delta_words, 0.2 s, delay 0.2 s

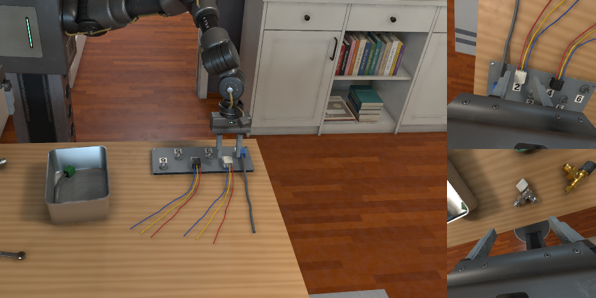R -571 731 1113, 0 100 0, -100 0 -6, 110. L 81 848 1141, 3 99 -17, -99 1 -14, 44. Camera 913, 5 59 81, 100 -8 0

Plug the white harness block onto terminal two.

R right 0 L right 1 close 40
